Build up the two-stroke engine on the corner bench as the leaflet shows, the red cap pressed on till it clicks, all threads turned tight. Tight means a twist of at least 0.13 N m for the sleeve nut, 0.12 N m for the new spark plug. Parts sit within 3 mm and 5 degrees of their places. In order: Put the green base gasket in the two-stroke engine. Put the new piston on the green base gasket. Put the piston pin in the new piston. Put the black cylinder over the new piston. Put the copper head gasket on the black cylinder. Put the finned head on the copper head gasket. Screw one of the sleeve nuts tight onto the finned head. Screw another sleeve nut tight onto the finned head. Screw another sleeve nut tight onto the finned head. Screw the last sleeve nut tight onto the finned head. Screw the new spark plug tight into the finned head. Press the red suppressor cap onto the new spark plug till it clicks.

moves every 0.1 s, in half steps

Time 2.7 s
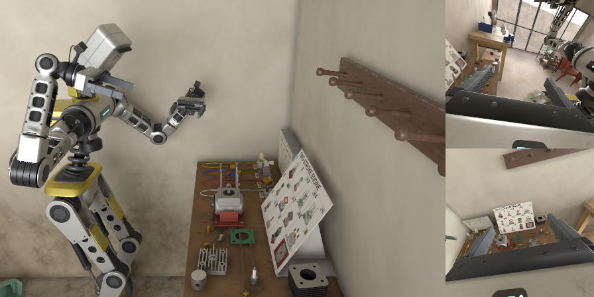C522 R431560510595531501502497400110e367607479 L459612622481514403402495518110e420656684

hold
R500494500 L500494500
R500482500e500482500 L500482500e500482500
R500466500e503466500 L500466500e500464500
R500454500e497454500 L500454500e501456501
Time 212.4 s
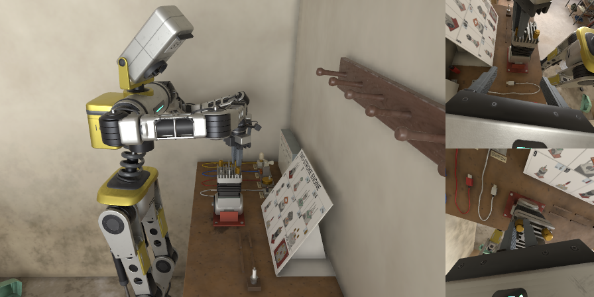C522 R512650584500600500548500412016e493586515 L513642624487564424401500516090e454631683

R499500499500616500500
R499500499500616500500
R499500499500616500500
R499500499500616500500
R499500499500616500500
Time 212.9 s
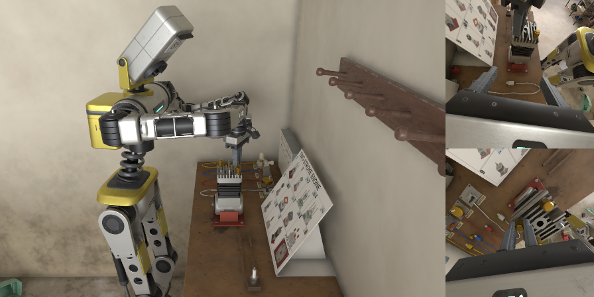C522 R512651584500600500444500417016e493584515 L513642624487564424401500516090e454631683

R499500499500598500500
R499500499500554500500
hold
R500500497499504501500
hold
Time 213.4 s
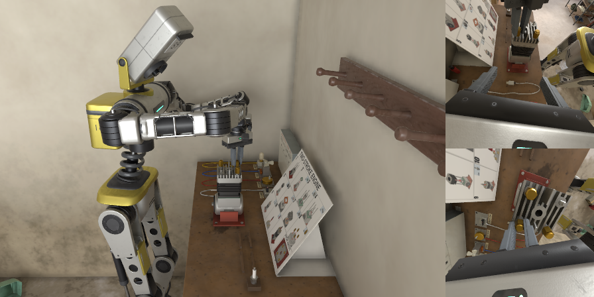C522 R512651584500600500414500449017e493584515 L513642624487564424401500516090e454631683

hold
R500500497500502500511
hold
hold
hold
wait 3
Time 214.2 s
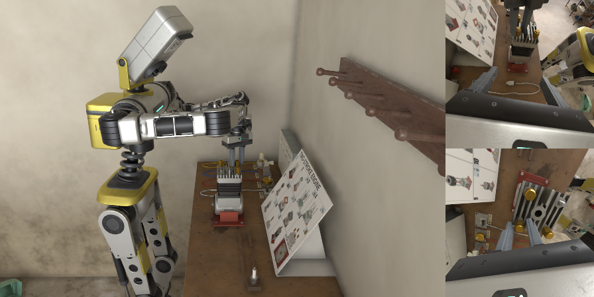C522 R512651584500600500413500450028e493584515 L513642624487564424401500516090e454631683

R500500500
R500496500
R500486500
R500472500
R500464500
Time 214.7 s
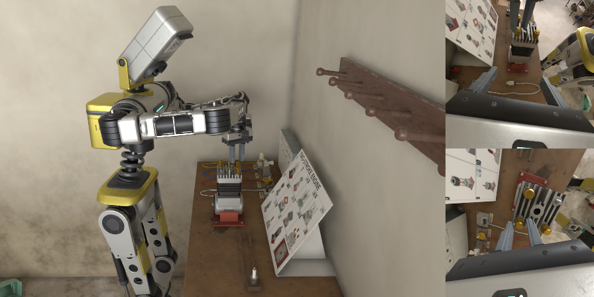C522 R512646584500600500413500450028e493582515 L513642624487564424401500516090e454631683

R500464500
R500470500
R500480500
hold
hold
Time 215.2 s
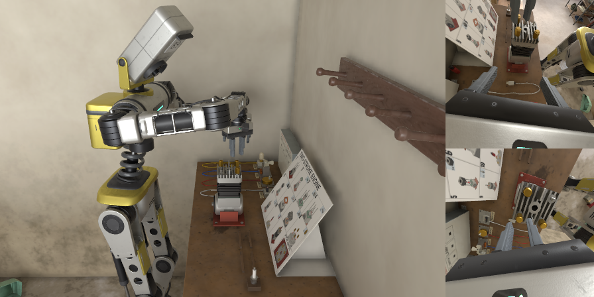C522 R512641584500600500413500450028e492579514 L513642624487564424401500516090e454631683

hold
R496496490504486499500 L496520510507490502491
R493492479509472497500 L490542524514478503473
R491486464514456495500 L484566538521462505500
R488482453520444492500 L478584549525448506484
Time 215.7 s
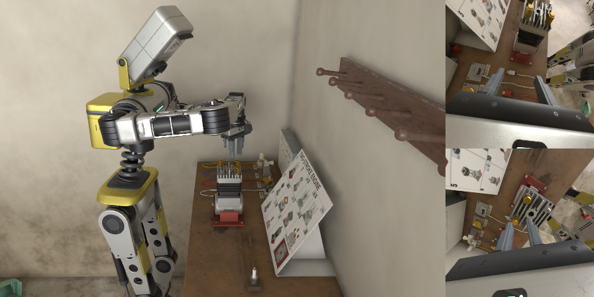C522 R511638578502600509429507430028e492579506 L510653630501573431400496494050e444631685

R485480447521436488500 L478588555527440510500e404518490
R483480445521432485500 L483584555524436516492
R484482443520432483500 L495570549518434522500
R485484445520434481500 L501556544512434527496
R485488445520434475500 L506544538511436531500
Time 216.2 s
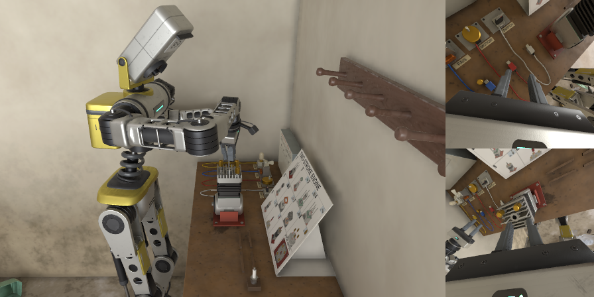C522 R506633563505595532486532406028e484583479 L507673644521586453425483437035e426634682

R484494446520434472500 L509536536509436533500
R484500446519436471500 L514530531508434531500e514510495
R484504446518438466500 L514526529505434531497e521514493
R484508446518438464500 L515522527505434531500e528512495
R484514446518440461500 L518518527507434530500e534508495
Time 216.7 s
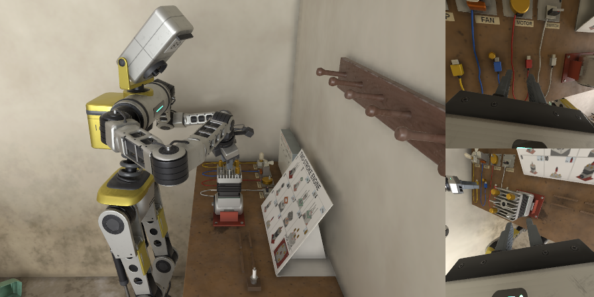C522 R502634547509585553552541425028e466592456 L511680652517594471483473405032e430637680

R487518446518442458500 L519514526508432528500e537510492
R485522447516444456500 L519514526509432527500
R485524447515446452500 L518514524509432524500
R485524447515448452500 L518514524511432523500
R487520454514456456500 L518514524511430520500
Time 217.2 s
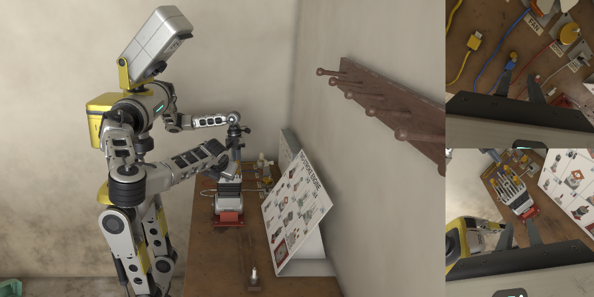C522 R498640533512570570593518467028e442599444 L516684659507599487550485414032e441640678

R491516462511466462500 L518512524514432517500
R492512472506476472500 L517510520512442513500e534502492
R496508482503484480500 L514510517510452510500e527494499
R497504491502490490500 L510508513508464506500e520488506
L506504509507476504500e514484512
